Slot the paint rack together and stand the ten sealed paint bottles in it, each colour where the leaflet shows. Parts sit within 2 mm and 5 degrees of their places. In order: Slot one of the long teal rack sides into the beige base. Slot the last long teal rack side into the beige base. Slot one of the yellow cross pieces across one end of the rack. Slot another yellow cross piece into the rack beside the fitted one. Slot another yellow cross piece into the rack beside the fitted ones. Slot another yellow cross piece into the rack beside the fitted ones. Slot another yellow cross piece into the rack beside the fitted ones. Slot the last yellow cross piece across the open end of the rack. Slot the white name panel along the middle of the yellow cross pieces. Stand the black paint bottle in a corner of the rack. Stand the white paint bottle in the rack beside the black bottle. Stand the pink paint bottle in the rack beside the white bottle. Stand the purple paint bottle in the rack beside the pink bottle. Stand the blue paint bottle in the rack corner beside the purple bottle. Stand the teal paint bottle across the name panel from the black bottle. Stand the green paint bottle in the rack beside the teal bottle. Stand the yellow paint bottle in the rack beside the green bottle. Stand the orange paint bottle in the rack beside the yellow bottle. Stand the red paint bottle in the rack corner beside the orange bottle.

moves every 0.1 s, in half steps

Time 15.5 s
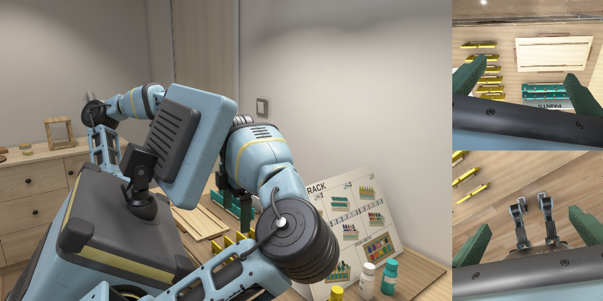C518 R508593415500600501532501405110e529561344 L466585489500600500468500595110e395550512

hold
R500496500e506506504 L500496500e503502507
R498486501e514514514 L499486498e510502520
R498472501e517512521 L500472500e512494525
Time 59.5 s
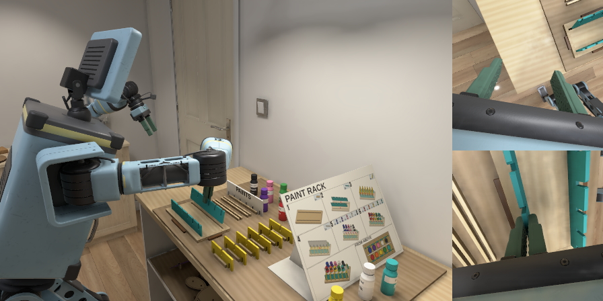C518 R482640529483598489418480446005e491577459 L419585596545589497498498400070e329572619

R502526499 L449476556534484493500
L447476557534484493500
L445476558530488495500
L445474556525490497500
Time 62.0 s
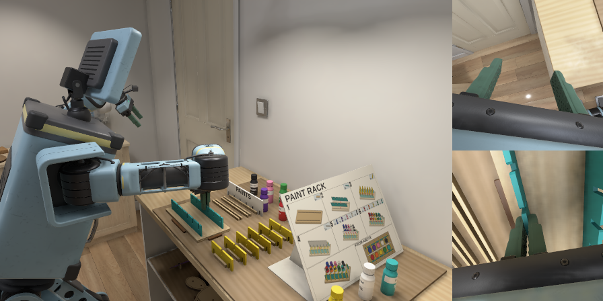C518 R481647529499600501416500445005e493578453 L399577616548582531513529405070e308571612

hold
R500500500
hold
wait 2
R500500500500500500515
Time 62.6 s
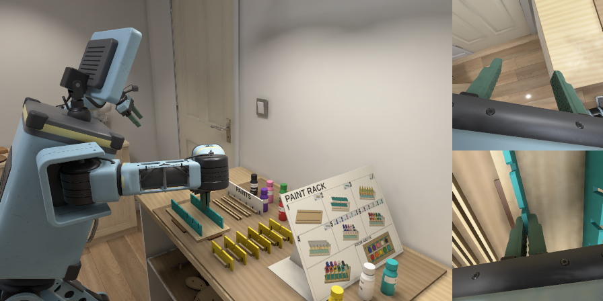C518 R481647529499600501416500445005e493578453 L399577616548582531513529405070e308571612

hold
hold
hold
R500496500
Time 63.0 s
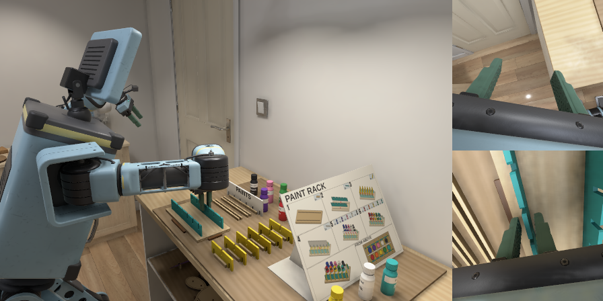C518 R481647529499600501416500445020e493578453 L399577616548582531513529405070e308571612

R500486500
R500472500
R500458500
R503454490
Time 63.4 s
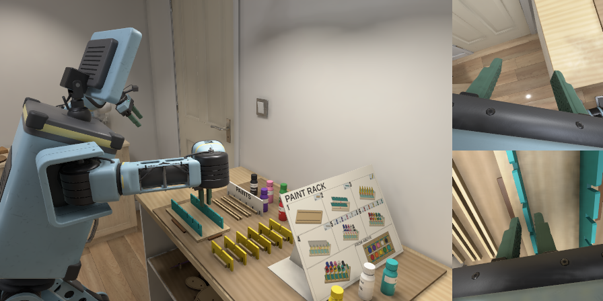C518 R481643529499600501416500445020e493575453 L399577616548582531513529405070e308571612

R507466474
R512476454
R516488431
R520498415
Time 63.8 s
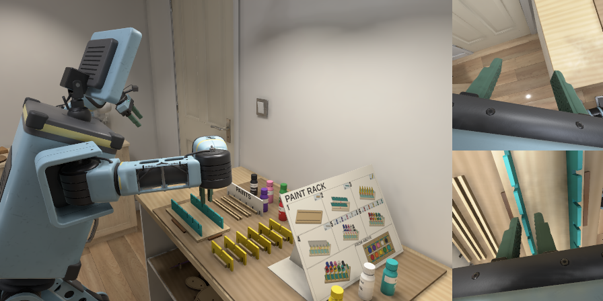C518 R483636520500600501416500445020e495572443 L399577616548582531513529405070e308571612

R525506404
R525508400e501498399
R525510398e495498399
R526510395e488502397
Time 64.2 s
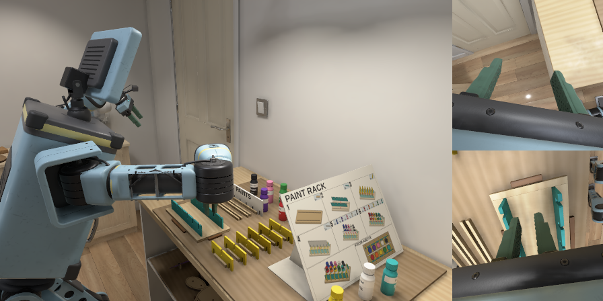C518 R489637498500600501416501445020e495572421 L399577616548582531513529405070e308571612

R526512395e480506400
R526510397
R525512398
R522512403
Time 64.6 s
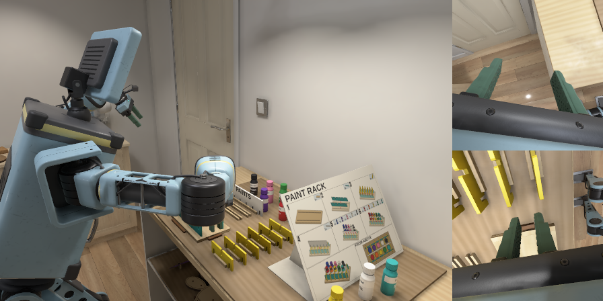C518 R494640476500600501416501445020e489574399 L399577616548582531513529405070e308570612

R521508417
R519508433
R513506452498498501500
R506502472
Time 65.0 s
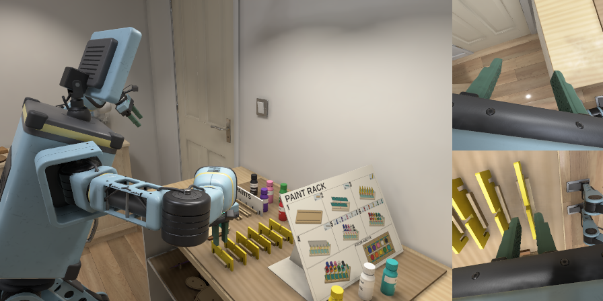C518 R498641461500600501417500445020e483575386 L399577616548582531513529405070e308570612

R504500488
R501500497
hold
hold
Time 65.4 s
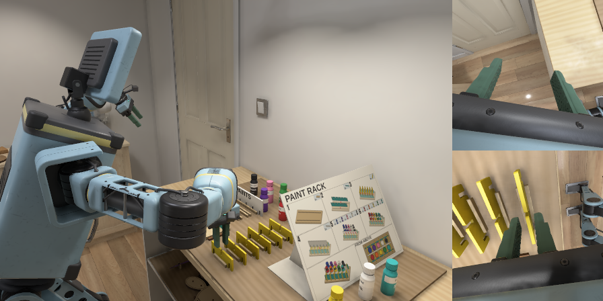C518 R499641459500600500417500445020e482575384 L399577616548582531513529405070e308570612

R502512499
R504524499502502499500
R502534499
R502536499
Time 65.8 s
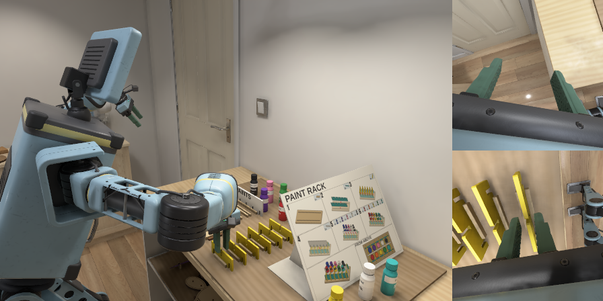C518 R499647459500600501416500445020e482577384 L399577616548582531513529405070e308570612

R500530500499500498500
R500520500
R500510500
hold
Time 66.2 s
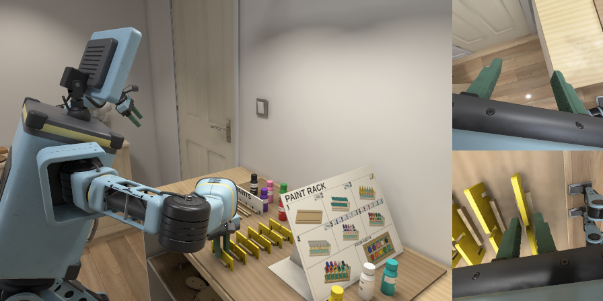C518 R499650459501600501416501445020e482578385 L399577616548582531513529405070e308570612

hold
R500500500500500500480
hold
hold
hold
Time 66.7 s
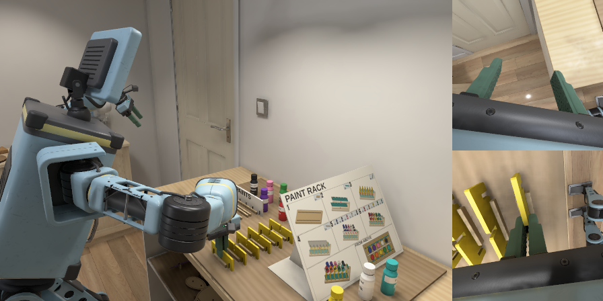C518 R499650459501600501416501445006e482578385 L399577616548582531513529405070e308570612

R500498500
R500486500e500490500
R500468500e499484496
R498452501
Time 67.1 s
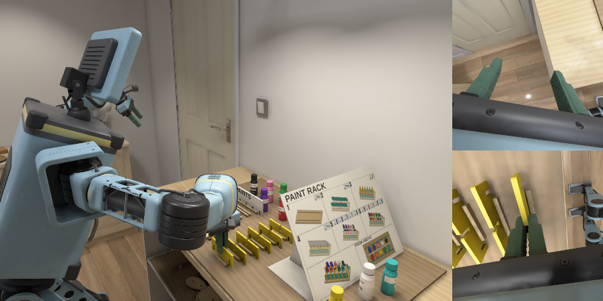C518 R499646459501600501416501445005e482576385 L399577616548582531513529405070e308571612

R497446503
R494450513
R490458523500496500500
R482464537500490500500
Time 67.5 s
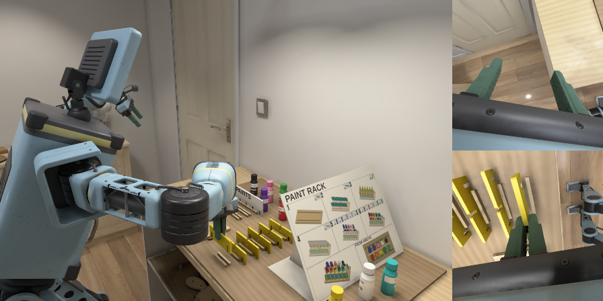C518 R497636463501600501417501444005e483574386 L399577616548582531513529405070e308571612

R479470545500486500500
R477478550500480500500 L500500500
R474482553501472502500e524486551
R471486558501466502500e525486559
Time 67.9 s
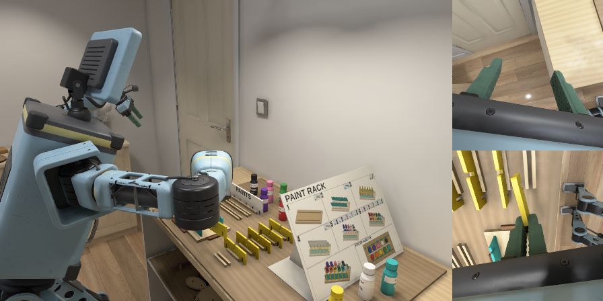C518 R492631474500600501429501430005e488571395 L399577616548582531513529405070e308571612

R470488561500464500500e524486561
R468492562500462500500
R469494564500462500500
R467496564501462502500
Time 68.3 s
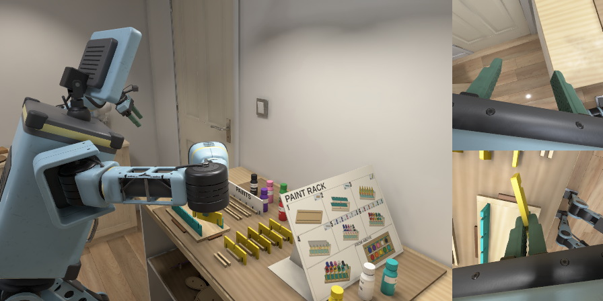C518 R485629487500600500451501413005e493569408 L399577616548582531513529405070e308570612

R469494564501464502500
R469496564500462500500
R469496564500462500500e509494572
R467496564502462499500e504490571
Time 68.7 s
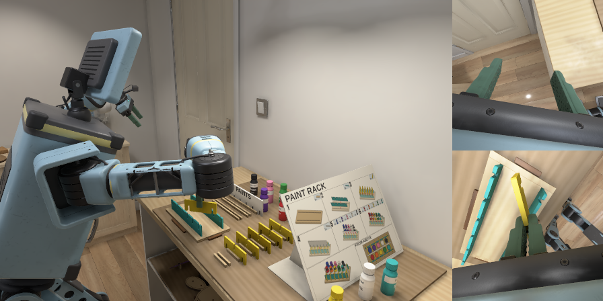C518 R478628501500600500477500403005e495569424 L399577616548582531513529405070e308571612

R467496564502462499500
R469496564500462500500
R469498564500464500500
R470496566500464500500
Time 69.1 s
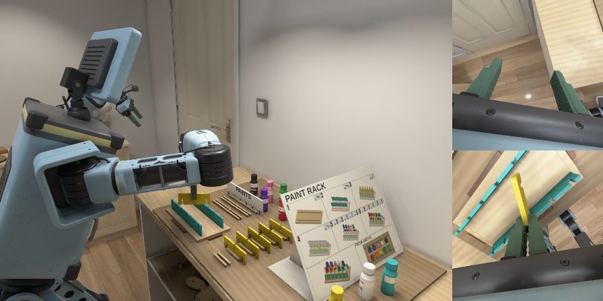C518 R471627515500600500505500400005e495568439 L399577616548582531513529405070e308571612

R469496564500462500500
R469496564501462502500
R469496564503462501500
R469498564502462499500e479494566
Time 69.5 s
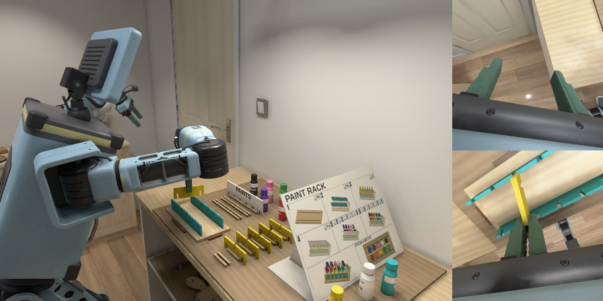C518 R465627529499600501533501406005e492568454 L399577616548582531513529405070e308571612

R467500564500464500500
R467502564500468500500
R468508562500474500500
R477516550502484499500
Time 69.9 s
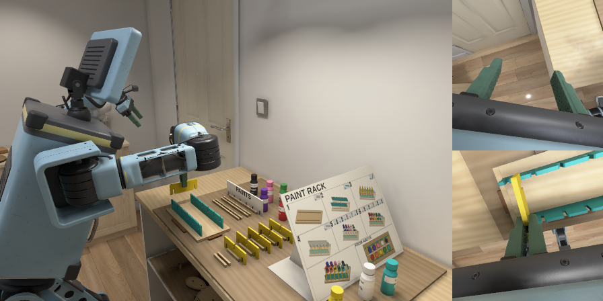C518 R458628542500600500553500415005e486569469 L399577616548582531513529405070e308571612

R483524534502492499500
R492528518
R496526506
R500516500
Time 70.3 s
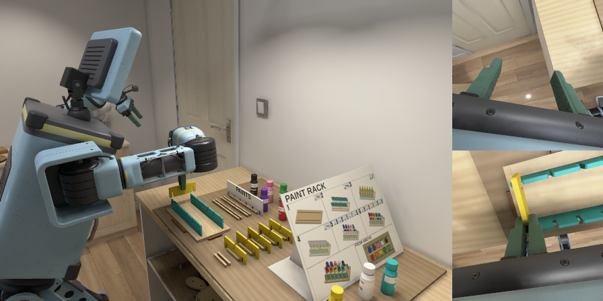C518 R456633546500600500555500416005e484572474 L399577616548582531513529405070e308571612

R500506500
hold
hold
R500504500
R498508501
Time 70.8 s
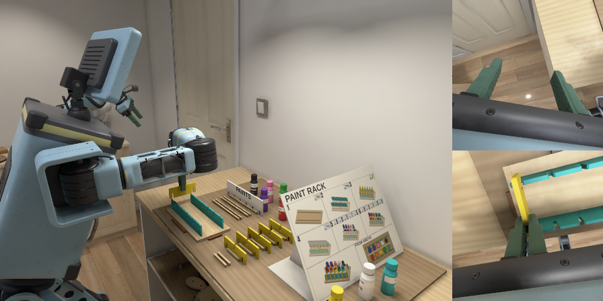C518 R456634546500600500555500416005e484572474 L399577616548582531513529405070e308571612

R498514501
R500516500
R499522498
R499526498
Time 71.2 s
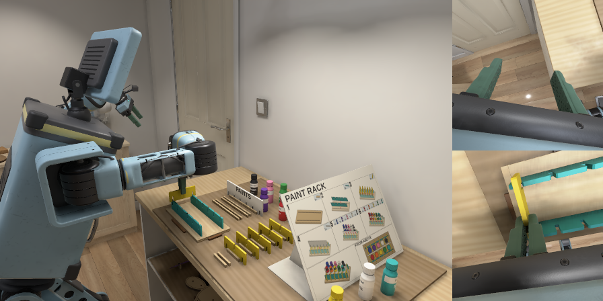C518 R456638546500600500555500416005e484574474 L399577616548582531513529405070e308571612

R500530500
R501532502
R500532500
R500528500
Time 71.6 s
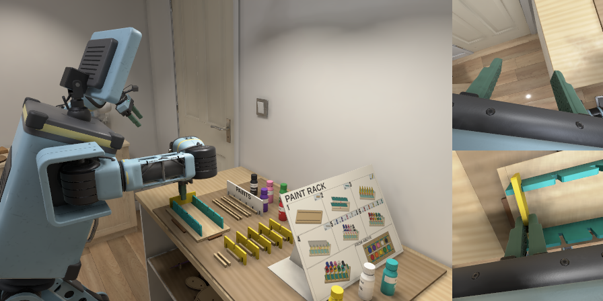C518 R456645546500600500555500416005e484578474 L399577616548582531513529405070e308571612

R500522500
R500516500
R500508500
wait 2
R500500500
hold
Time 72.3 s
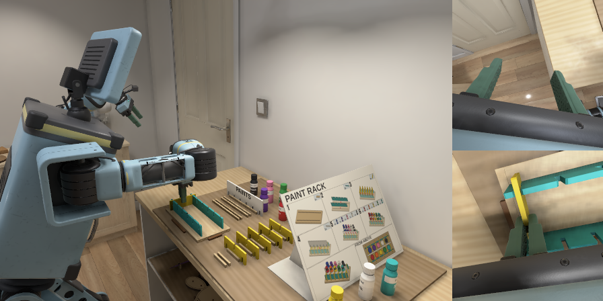C518 R456647546500600501555501416005e483580474 L399577616548582531513529405070e308571612

hold
hold
R500500500500500500515
hold
hold
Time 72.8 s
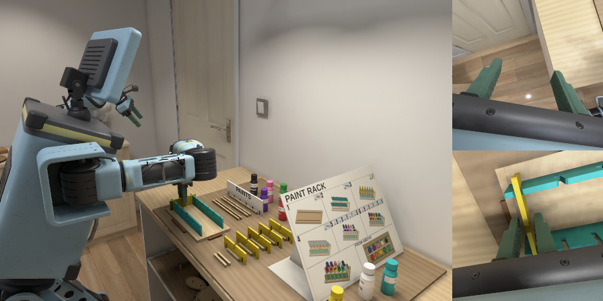C518 R456647546500600501555501416020e483580474 L399577616548582531513529405070e308571612

hold
R500496500
R500484500
R500470500
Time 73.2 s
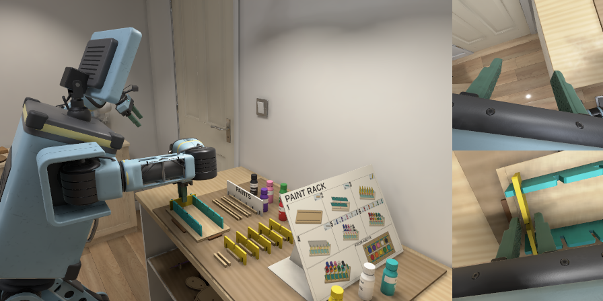C518 R456645546500600501555500416020e484579474 L399577616548582531513529405070e308571612

R499456498
R503454492
R515464479500504500500
R525478465500510500500
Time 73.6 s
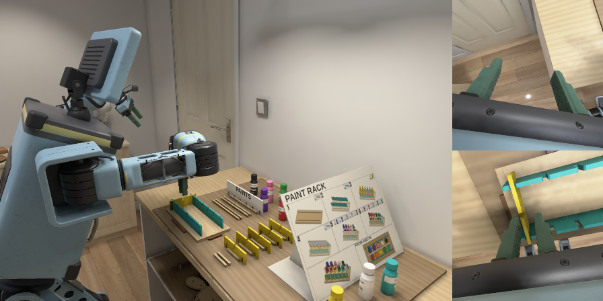C518 R458637543500600501553501415020e485574472 L399577616548582531513529405070e308571612

R533486453500518500500
R536492445500526500500
R539500442500532500500
R538504442498534501500
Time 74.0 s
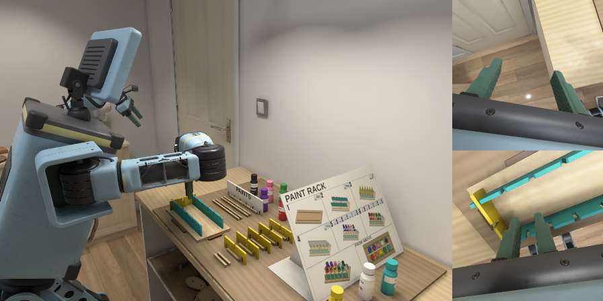C518 R466635531500600501535501406020e491573459 L399577616548582531513529405070e308571612

R536506445498536501500
R538504444500538500500
R538504442500536500500
R538506442498536501500e512494437
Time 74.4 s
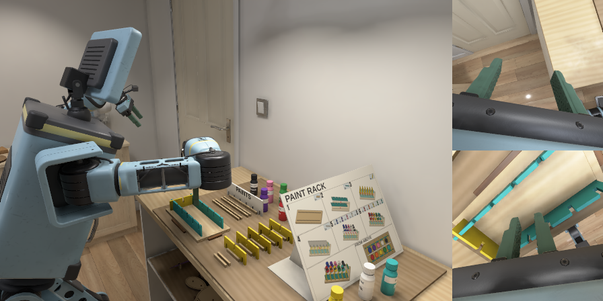C518 R474636519500600501509501400020e495574446 L399577616548582531513529405070e308571612

R538506444498536501500
R538504444500536500500
R538506442500536500500
R538506442500536500500
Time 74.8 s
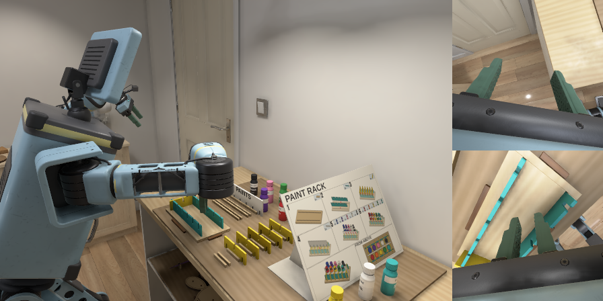C518 R482638506500600501481501402020e496573432 L399577616548582531513529405070e308571612

R536506445498536501500
R536506445498536501500
R536506445500536500500
R538504444499536498500
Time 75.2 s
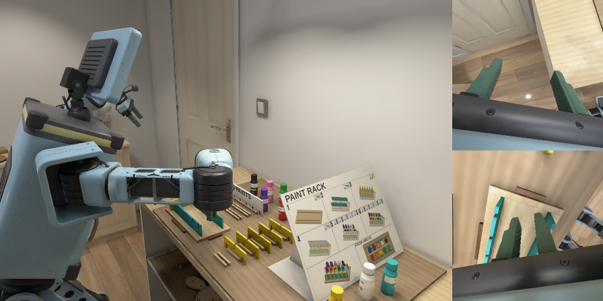C518 R490639494500600501455501411020e495575419 L399577616548582531513529405070e308571612

R538504442500536500500e489496444
R538504444500536500500
R538504444500536500500
R538508442498536501500
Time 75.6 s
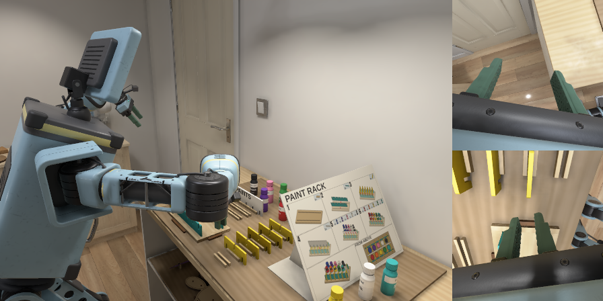C518 R499640482500600501433500426020e492574407 L399577616548582531513529405070e308570612

R538506442500536500500
R536504445500532500500
R537504447500526500500
R534504450497520499500
